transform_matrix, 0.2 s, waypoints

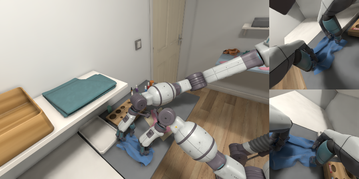R 869 147 40, 0 0 -100, 68 73 1, 34, tips 21 31 153, 30 85 154, 6 85 154. L 726 201 34, 1 2 -100, -69 -72 -2, 0, tips 22 -55 150, 34 -67 154, 6 -67 153. Base. Camera 624 604 755, 27 -78 -57, -96 -27 -9
right matrix: -0.730 0.684 0.004 0.869 0.684 0.730 0.005 0.147 0.000 0.006 -1.000 0.040; gripper: 0.034; thumb: 0.021 0.031 0.153; index: 0.030 0.085 0.154; middle: 0.006 0.085 0.154
left matrix: 0.720 -0.693 0.008 0.726 -0.693 -0.720 0.016 0.201 -0.005 -0.017 -1.000 0.034; gripper: 0.000; thumb: 0.022 -0.055 0.150; index: 0.034 -0.067 0.154; middle: 0.006 -0.067 0.153
base: 0.000 0.000 0.000

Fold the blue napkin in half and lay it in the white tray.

right matrix: -0.730 0.684 0.003 0.869 0.684 0.730 0.005 0.147 0.001 0.006 -1.000 0.041; gripper: 0.053; thumb: 0.021 0.020 0.153; index: 0.030 0.096 0.154; middle: 0.006 0.096 0.154
left matrix: 0.721 -0.693 0.003 0.726 -0.693 -0.721 0.005 0.201 -0.001 -0.006 -1.000 0.035; thumb: 0.026 -0.083 0.136; index: 0.029 -0.046 0.143; middle: 0.006 -0.057 0.149
base: 0.001 0.000 0.000
